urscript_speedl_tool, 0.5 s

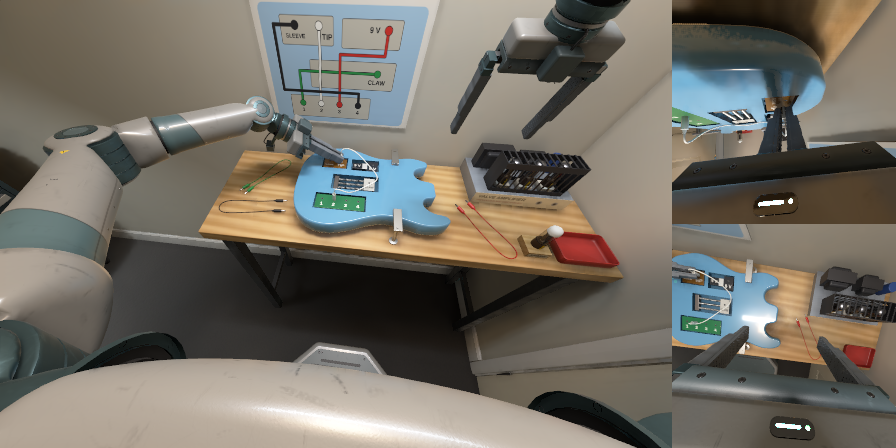R 308 254 414, 2 98 21, 99 0 -12, 128. L 9 464 592, 82 57 5, -6 -1 100, 8. Base. Camera 537, 0 81 58, 100 0 0

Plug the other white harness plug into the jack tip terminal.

speedl(in_tool([0.002, 0.000, 0.001, 0.00, 0.00, 0.00]), a=5) # right
rq_move(0) # right
speedl(in_tool([-0.021, 0.002, -0.016, 0.00, 0.00, 0.00]), a=5) # left
rq_move(255) # left
set_base([0.000, 0.000, 0.000])
